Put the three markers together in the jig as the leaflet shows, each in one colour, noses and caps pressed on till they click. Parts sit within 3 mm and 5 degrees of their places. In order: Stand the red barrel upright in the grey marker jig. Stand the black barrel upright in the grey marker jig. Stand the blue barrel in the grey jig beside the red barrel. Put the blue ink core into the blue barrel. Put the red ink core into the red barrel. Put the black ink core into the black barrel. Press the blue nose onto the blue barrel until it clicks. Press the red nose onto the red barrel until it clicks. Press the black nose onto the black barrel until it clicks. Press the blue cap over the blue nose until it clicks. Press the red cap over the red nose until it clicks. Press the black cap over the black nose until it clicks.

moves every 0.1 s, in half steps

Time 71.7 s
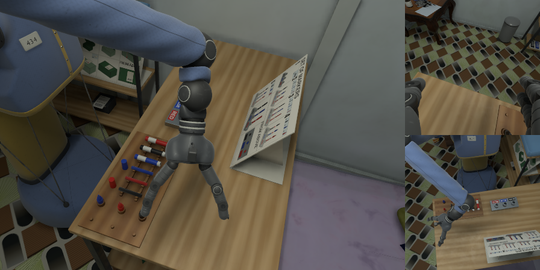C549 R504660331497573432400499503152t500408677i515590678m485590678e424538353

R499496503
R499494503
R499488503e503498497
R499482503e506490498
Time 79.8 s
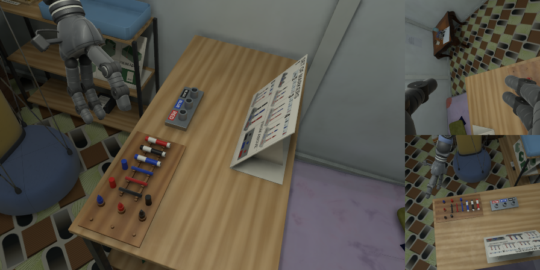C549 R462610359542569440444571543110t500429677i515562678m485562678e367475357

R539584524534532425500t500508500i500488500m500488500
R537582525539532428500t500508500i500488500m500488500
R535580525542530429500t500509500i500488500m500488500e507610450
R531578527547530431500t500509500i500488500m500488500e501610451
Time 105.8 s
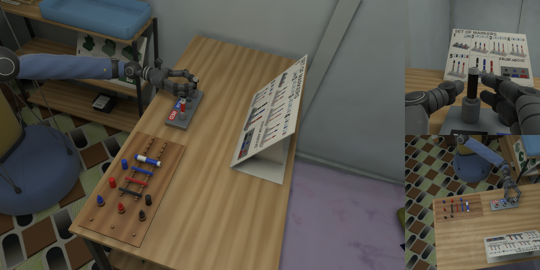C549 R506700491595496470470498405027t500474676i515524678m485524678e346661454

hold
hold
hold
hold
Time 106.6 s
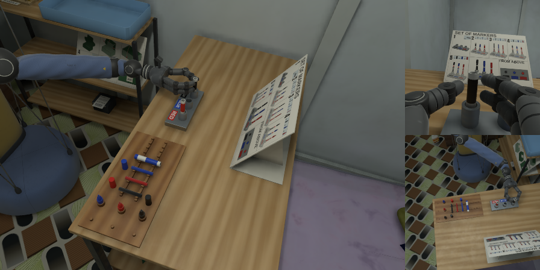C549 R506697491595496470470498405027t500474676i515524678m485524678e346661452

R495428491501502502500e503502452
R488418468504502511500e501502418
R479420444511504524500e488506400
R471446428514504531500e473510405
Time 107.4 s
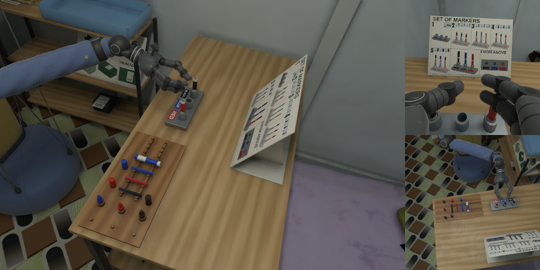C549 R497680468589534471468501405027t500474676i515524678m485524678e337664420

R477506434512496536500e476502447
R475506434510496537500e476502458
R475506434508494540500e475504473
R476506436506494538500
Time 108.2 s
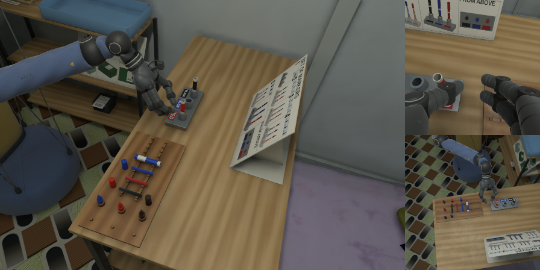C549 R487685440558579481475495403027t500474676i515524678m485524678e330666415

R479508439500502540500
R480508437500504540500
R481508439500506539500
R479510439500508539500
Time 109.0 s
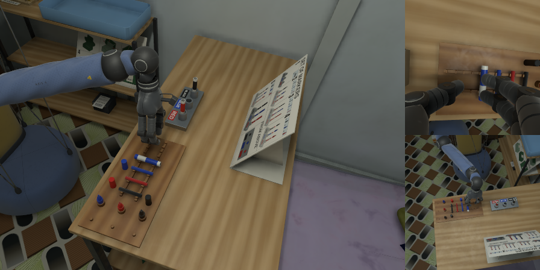C549 R476692412505598481472483405027t500474676i515524678m485524678e347657414

R484536457501508521500
R490530474500506511500
R495522491
R498510501498500501500
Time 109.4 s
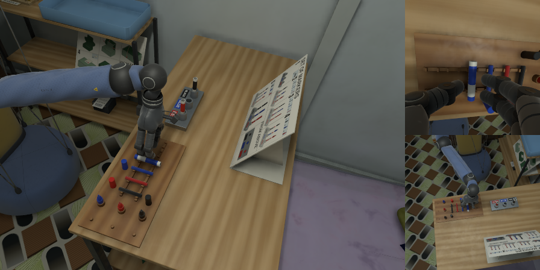C549 R474699405494598482470481406027t500474676i515524678m485524678e350656413

hold
hold
hold
R499522496
R497546493499498498500
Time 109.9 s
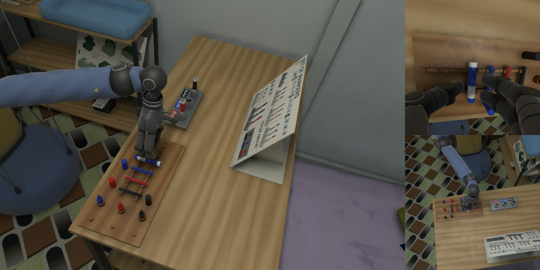C549 R474702405494598482470481407027t500474676i515524678m485524678e349656413

R495548493
R497532497t500504500i500496500m500496500
R499518498t500505500m500495500
R497512499i500496500m500495500
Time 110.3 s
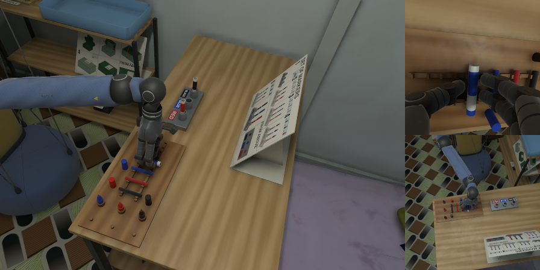C549 R473710403495598481471481406022t500477676i515521678m485521678e348657415

R497506499t500505500i500495500m500495500
Rt500505500m500495500
Ri500501500m500495500
Rt500501499i500499499m500498499
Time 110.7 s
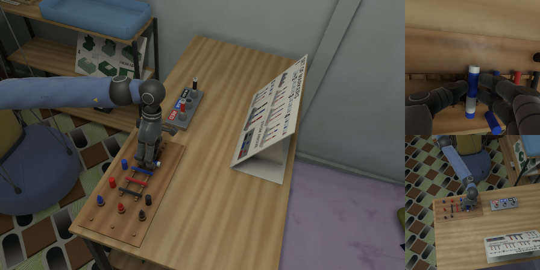C549 R473711403495598481471481406014t500481677i515519678m485518679e347657415

Rt500504498i500496498m500496498
hold
R499498503i500495499
Rt500504499m500496499
R499496503t500505498m500495498
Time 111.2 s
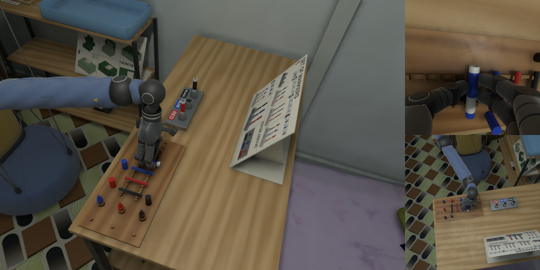C549 R473711403495598481471481406013t500482676i515518677m485517678e347657415

R499490503t500506498i500495499m500494498
R499482503i500494499
R501474502t500507498m500493498
R500464506499500498500t500508497i500494498
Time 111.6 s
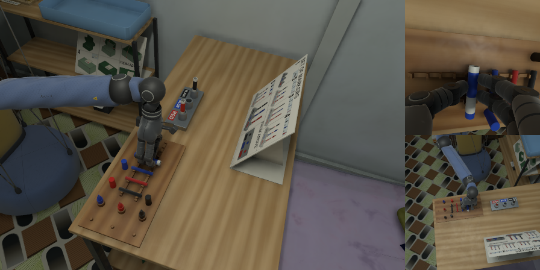C549 R473709403495598481471481406012t500482676i515517678m485517678e347657414

R504454516498496494500t500509497i500494498m500493498
R508450533497492486500t500510496i500493497m500492497
R515450550494486479500
R516452560494484472500
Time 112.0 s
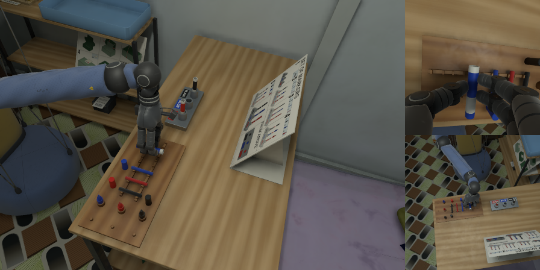C549 R476699409506598479475481405012t500482676i515517678m485516678e345658413

R516456560492482469500
R515462556494482468500
R514466555496484467500
R515466552497484465500
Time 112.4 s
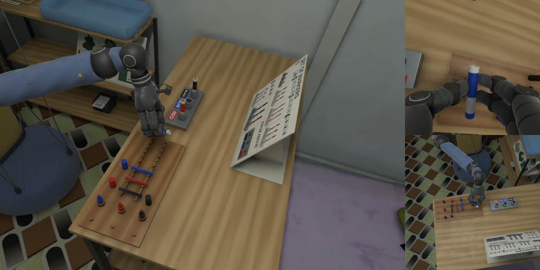C549 R480691421530592477482482403012t500482676i515517678m485516678e337663412

R515466552497486465500
R513468553499486464500
R513470553499488464500e455520500
R513472553500490461500e458516490
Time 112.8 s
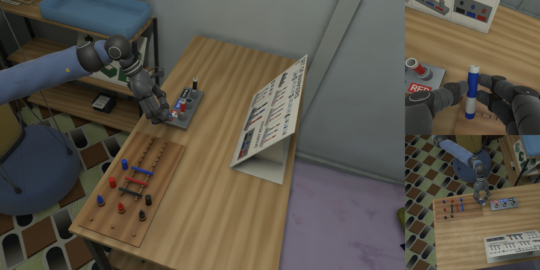C549 R484684432555581480488485402012t500482676i515517678m485516678e328666411

R515470550500492461500e463512486
R515470552500494461500e470508488
R515470552500496461500e477504485
R516470554502498461500e486502490
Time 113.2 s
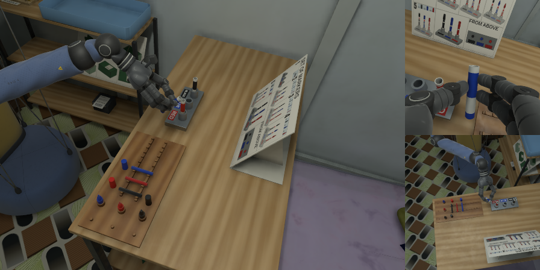C549 R488678443576563483488488401012t500482676i515517678m485516678e323667407

R517470556502502461500
R517470556500504461500
R517470556500506461500
R519472557499508462500e515506539
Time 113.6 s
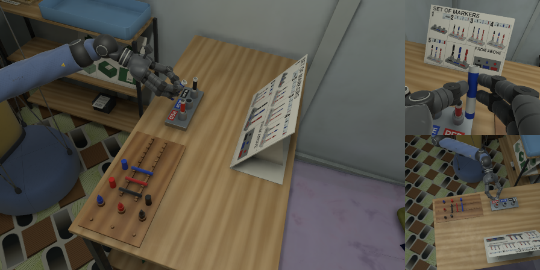C549 R493671454590540482483494402012t500482676i515517678m485516678e323668410

R521472562499508462500e522504552
R523482566497510463500e525504567
R525498572497512463500e532502584
R521530567496512465500e530500585
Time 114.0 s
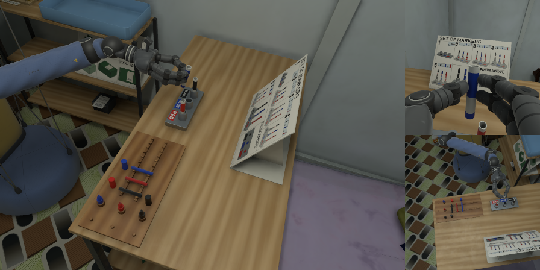C549 R498667467596514475475498403012t500482676i515517678m485516678e328669424

R516566554495510470500e522498581
R510584533497506480500e514498565
R503578514498504490500e507500542
R500558504e504500522
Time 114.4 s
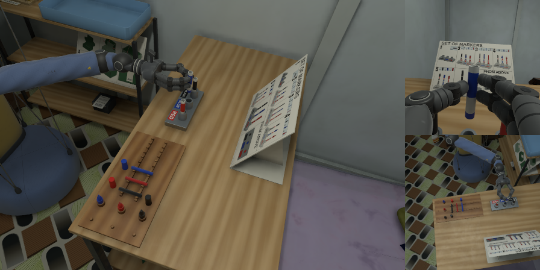C549 R501682474595498470470500405012t500482676i515517678m485516678e331669437

R498536501e502500510
R498518501e502498506
R499506503e501498502
Re503498501
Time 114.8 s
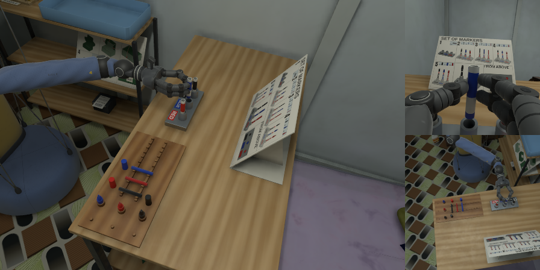C549 R500688474595498470470500405012t500482676i515517678m485516678e331669439

hold
hold
R499506503496500500500
R500516504493500498500
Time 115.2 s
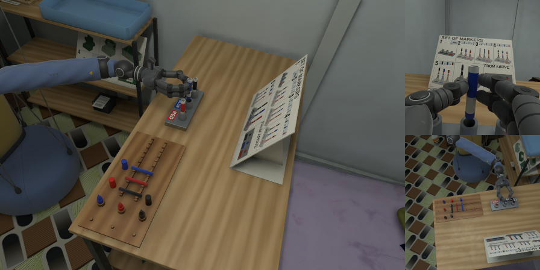C549 R500689474595498470470498405012t500482676i515517678m485516678e331669439

R500518504
R499516503
R498518501
R498522501
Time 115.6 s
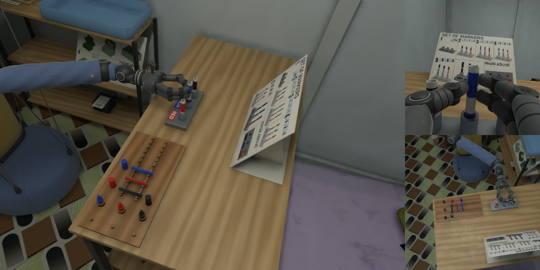C549 R501693475595497470470497405012t500482676i515517678m485516678e332669441

R499526503
R499528503
R498524501
R499516503
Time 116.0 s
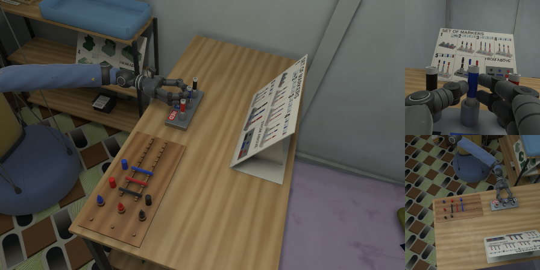C549 R501699474595497470470497405012t500482676i515517678m485516678e332669444

R499506503
hold
hold
R499500503t500505498i500496499m500496499
Rt500501500i500499500m500499500
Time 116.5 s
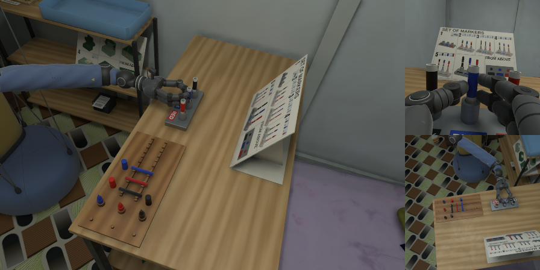C549 R501700475595497470470497405012t500482676i515517678m485516678e332669444

Rt500498500i500502500m500502500
R498498501t500497500i500503500m500503500
Rt500496500i500504500m500504500
Rt500495500i500505500m500506500
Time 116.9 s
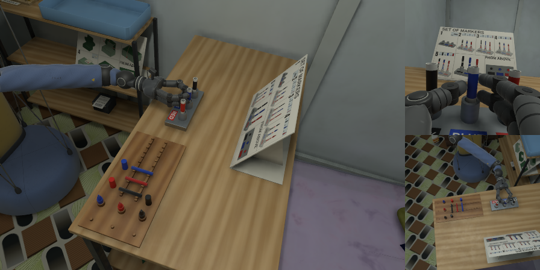C549 R501700474595497470470497405018t500479676i515520678m485519678e332669444

hold
Rt500497500i500503500
R499496503t500501500i500499500m500499500
R499484503t500505499i500497499m500496499e504498488
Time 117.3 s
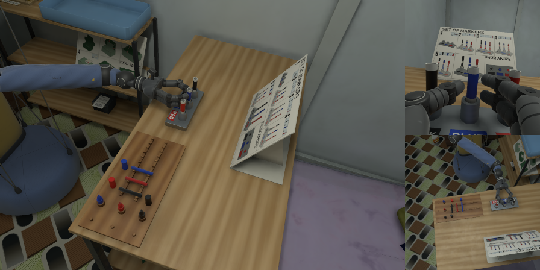C549 R501700474595497470470497405026t500475677i515523678m485524678e332669444

R499468503t500503500i500497500m500497500e504498482
R498446501t500503499m500497499e500498477
R497426497499500503500t500499500m500499500
R491412482503500507500
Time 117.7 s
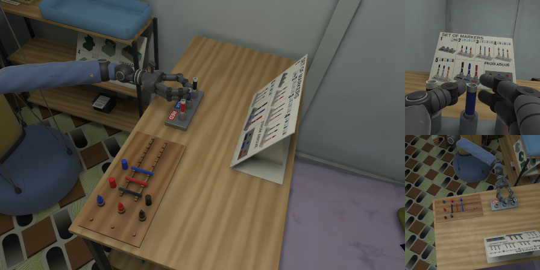C549 R500690474595498470470497405019t500479676i515521678m485520678e331669439

R482408464509500514500e478506442
R474430442515500522500e470506432
R468460427518500530500e465506430
R467490425516498532500e464506432
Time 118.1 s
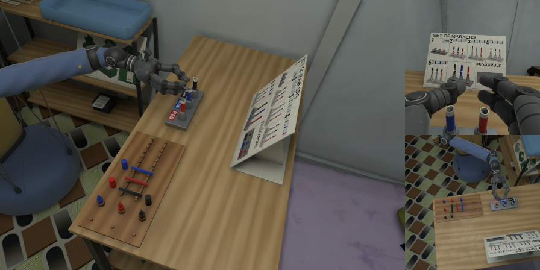C549 R495677462594516470470501405020t500478676i515520678m485520678e325670425

R471506430516496532500e467502435
R473512433515494533500e470498438
R474514437511492534500e474496442
R475514439507490536500e477496451
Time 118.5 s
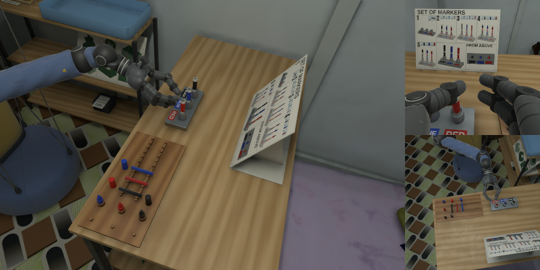C549 R489680448588542477473504404020t500478676i515520678m485520678e318671412

R476514441505490537500e483498466
R476512443503490537500e488500485
R480512446501492538500e496502508
R480512446500494539500e509502524
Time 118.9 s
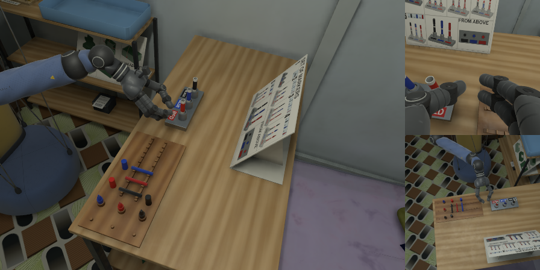C549 R484684435575564484479500402020t500478676i515520678m485520678e315670408

R478514448498496539500e522502535
R480512452495500538500e535498532
R483512455495502538500e546490519
R484512457493504539500e555480503
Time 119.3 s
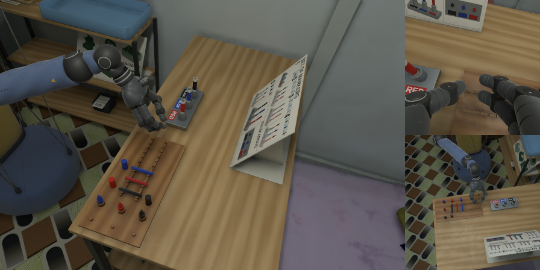C549 R479688424555582483481492402020t500478676i515520678m485520678e321670412

R485512454493508539500
R486510456493510537500
R484512457493512537500
R483514455493514537500
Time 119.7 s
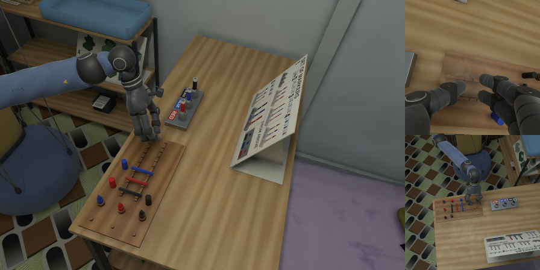C549 R475691414529592475478481404020t500478676i515520678m485520678e332664409

R485516454494514536500
R484518453494516534500
R482520453494516534500
R484522457496514529500
